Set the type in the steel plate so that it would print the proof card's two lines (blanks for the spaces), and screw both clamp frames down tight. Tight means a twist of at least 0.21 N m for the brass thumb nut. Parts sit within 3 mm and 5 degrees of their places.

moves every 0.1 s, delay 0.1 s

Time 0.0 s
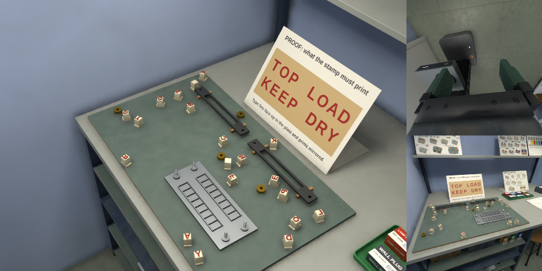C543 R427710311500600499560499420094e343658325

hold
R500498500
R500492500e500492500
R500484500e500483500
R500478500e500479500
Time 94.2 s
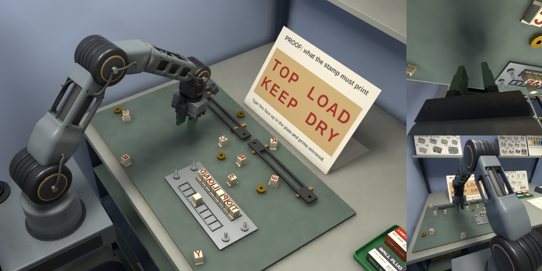C543 R488746531486599494582508443030e443654480

R492501565507490494500
R492501566507490494500
R492500566506490494500
R492500563506490494500
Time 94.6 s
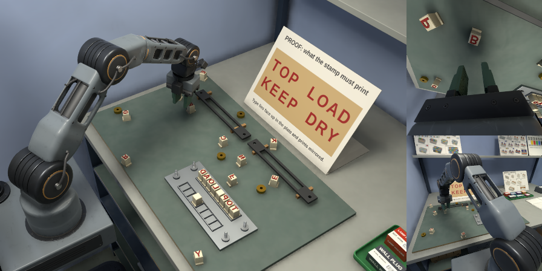C543 R484746560496600502590505456030e441665494

R492500559506491494500
R494501548504493495500
R497503532503495496500
R499505518502497498500
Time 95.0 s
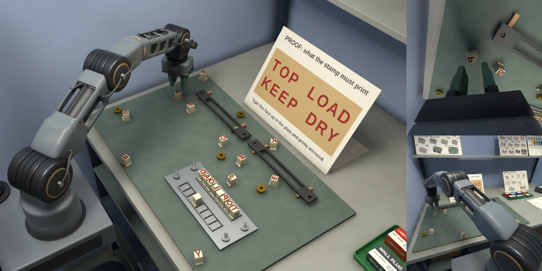C543 R481746580502600507594500467030e439679504

R500506507
R501507502
R501505500
hold
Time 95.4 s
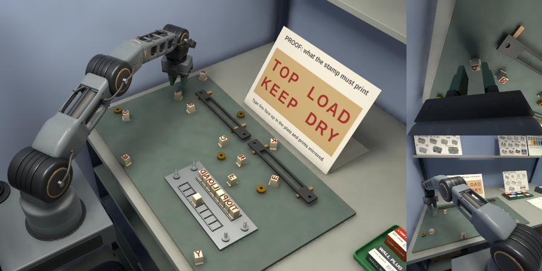C543 R482749582503600508595500468030e439683505

hold
hold
R500501499
R500504499
R500509499
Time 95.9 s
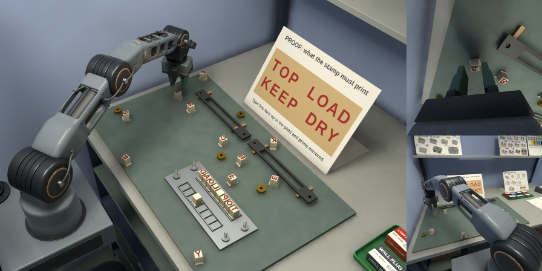C543 R482750582503600508595500468030e439682505

R500514499
R500517500
R500517500
R500514500
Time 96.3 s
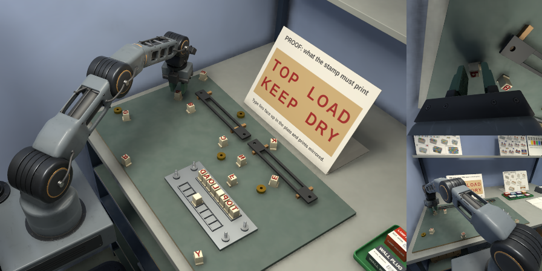C543 R482757582503600508595500468030e440685506

R500509499
R500504500
hold
hold
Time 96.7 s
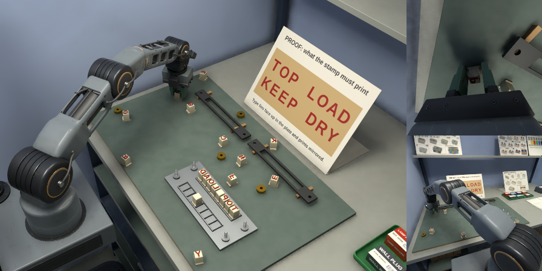C543 R481759582503600508595500468030e440686506

R500499500500500500470
R500500500
hold
hold
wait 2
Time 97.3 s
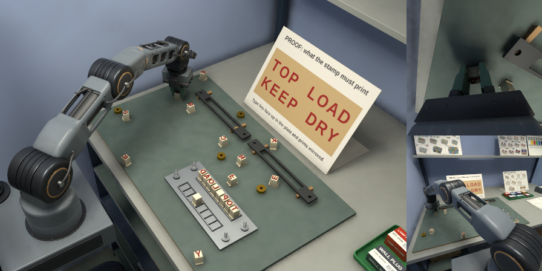C543 R481759582503600508595500468020e440686506

hold
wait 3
R500495499
R501488497500501500500
R502476487500506500500
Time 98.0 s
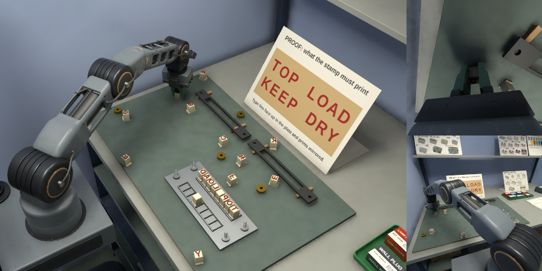C543 R481758582503600508595500468019e440684505

R504470475499512501500
R507474459499520502500
R510485446499526502500
R510493439498530502500
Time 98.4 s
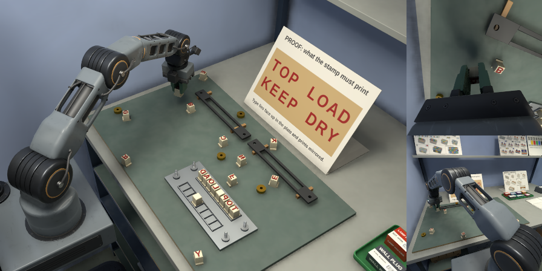C543 R484747568503600507584501446019e439665495

R510498436498531502500
R511501435498532501500
R511501435498532501500
R511500435498532501500
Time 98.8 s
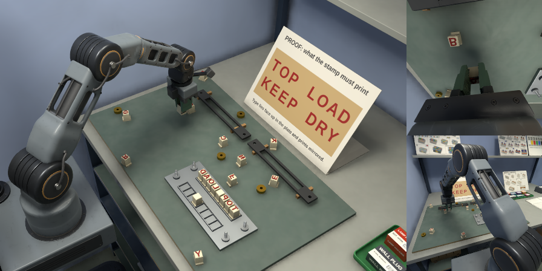C543 R488746540504600504550502414019e439651480

R512500436498532501500
R512501436498532500500
R511501436498532500500
R511501435498532500500
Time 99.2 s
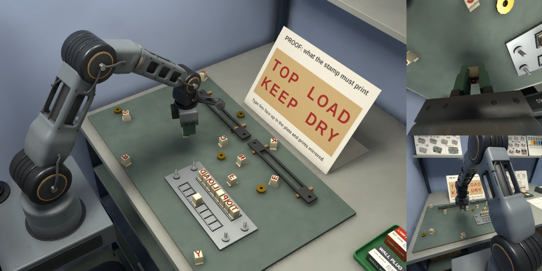C543 R493746511504600500504500400019e438643467

R512500435498532499500
R512500436499532499500
R512501436499532499500
R512501436498532499500
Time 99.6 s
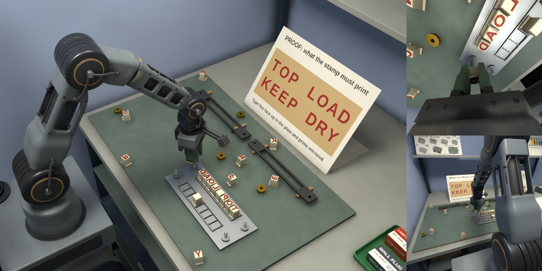C543 R497746483504600497457500410019e437639455

R512500438498532498500
R510500445499528498500
R509500454499523498500
R506500470499515499500
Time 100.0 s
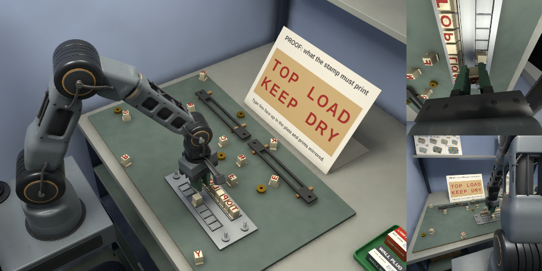C543 R501746457505600494422500437019e438638447

R504500485499507500500
R503500494499503500500
hold
R500500500
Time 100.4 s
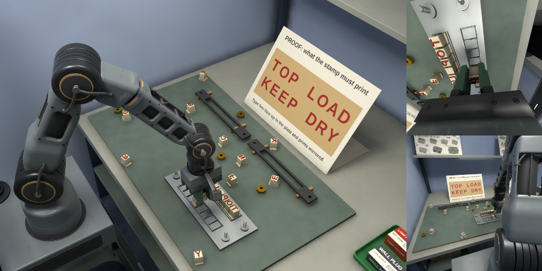C543 R503746451505600493416500446019e438638445

hold
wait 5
R501502500
R501505501
R501511501499500500500
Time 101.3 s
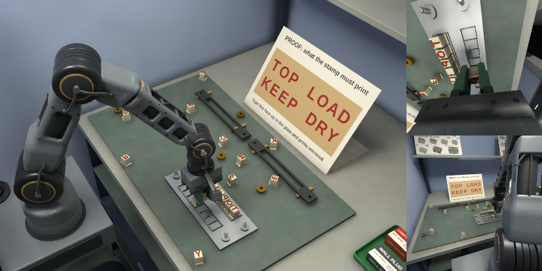C543 R503747451505600493416500446019e439639446

R500516501
R500517500
R500514499
R500510500
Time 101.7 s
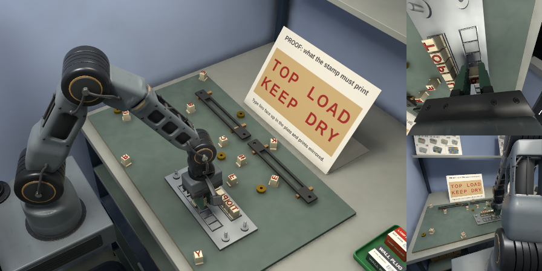C543 R503753451504600492416499446019e444641447

R500507500
R500505500
R500503500
R500502500
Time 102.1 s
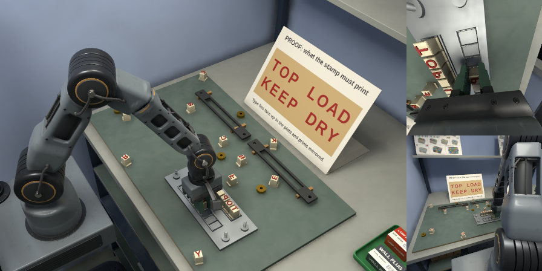C543 R503756451505600492416499446019e445642447

hold
hold
R500501500500500500511
hold
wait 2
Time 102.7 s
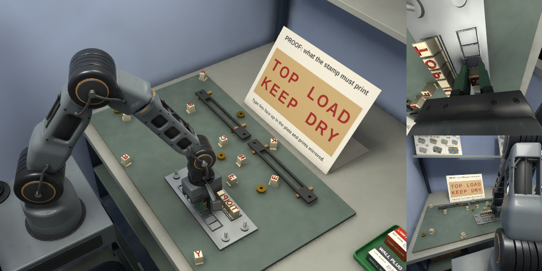C543 R503757451505600492416500446024e445642447

hold
hold
R500497500
R500493500
R502487501500498500500
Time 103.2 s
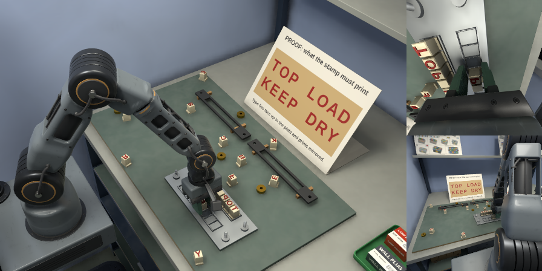C543 R503756451505600492416500446030e444642447

R504482502500495501500
R511484505500487502500
R521491509500475502500
R530497514500464503500
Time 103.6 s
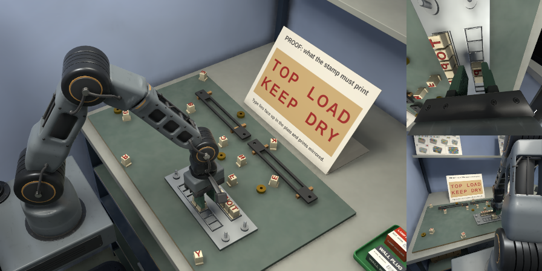C543 R507749453504600493425498434030e444641447

R535500517500456504500
R538500518500452503500
R540500518500451503500
R540500518501450503500
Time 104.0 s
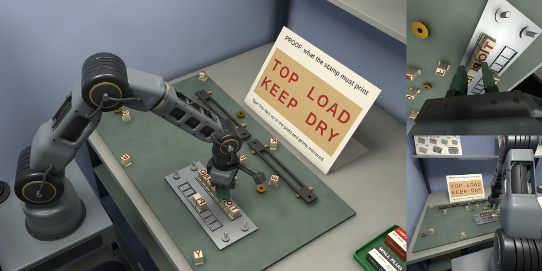C543 R523749460503600495483495402030e455650450

R540500518501450502500
R539499518501450501500
R539499519502451501500
R537500518502454501500
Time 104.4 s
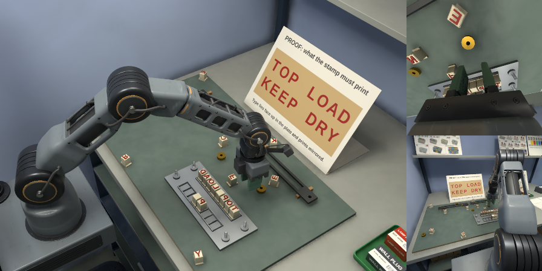C543 R540749468501600498556498417030e466663454

R534500515501459500500
R525499511501469500500
R514499506501482500500
R506500503501492499500
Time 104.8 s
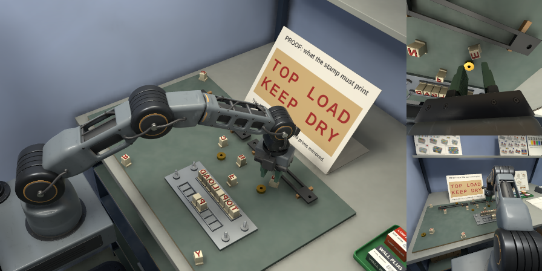C543 R553749474499600500591501458030e473676456

R502500501
R501500500
hold
hold
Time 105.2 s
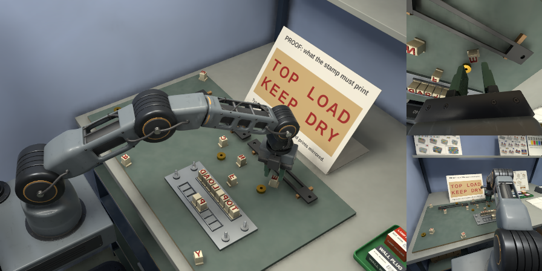C543 R554749474500600501592500462030e473676456

R500501500
R501503500
R501509500
R500514500
R500517500
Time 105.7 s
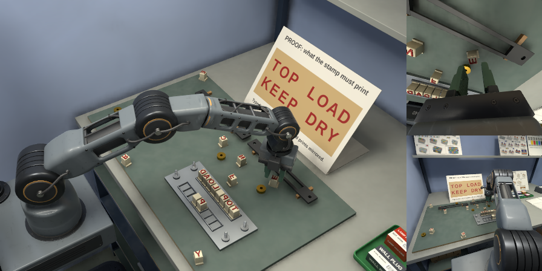C543 R554752474500600501592500462030e474678456

R500517500499500500500
R500513500
R500508500500500500500
R500504500
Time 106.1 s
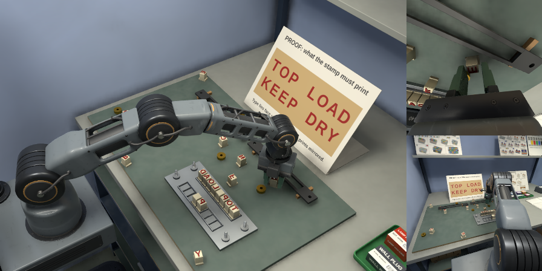C543 R554758474500600500592500462030e475680457

hold
hold
R500500500500500500470
hold
R500501500
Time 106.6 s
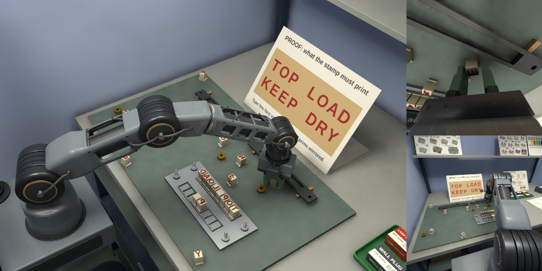C543 R554759474500600500592500462029e475681457

hold
hold
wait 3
R500496500
R498489499500499500500
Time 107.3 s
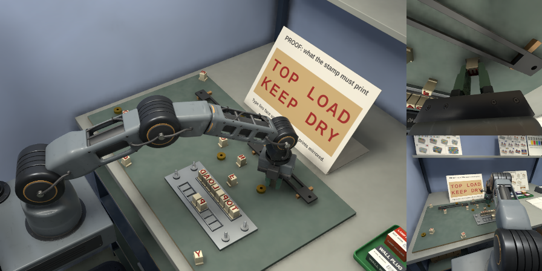C543 R554759474500600500592500462019e475681457

R491478494500495500500
R481471489500489500500
R468473481500482500500
R457483475500476500500
